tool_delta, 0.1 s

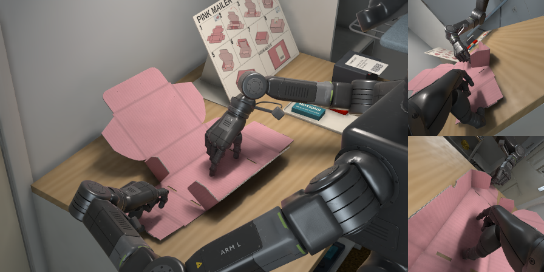R 56 1028 1276, -7 100 4, -66 -1 -75, 58, tips 15 -5 124, 15 94 126, 6 43 74, -10 40 66, -21 39 59. L -117 1022 1064, 20 95 24, -63 32 -71, 38, tips 16 -9 111, 15 -80 111, 6 -44 75, -10 -40 66, -22 -39 59. Base. Camera 1044, 0 59 81, 100 0 0

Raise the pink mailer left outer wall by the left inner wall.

R504500518501501500484t502517502i501496500m500500500r500500500l500500500 L501480485502501501482t500491496i500500500m500500500r500500500l500500500 B500500500
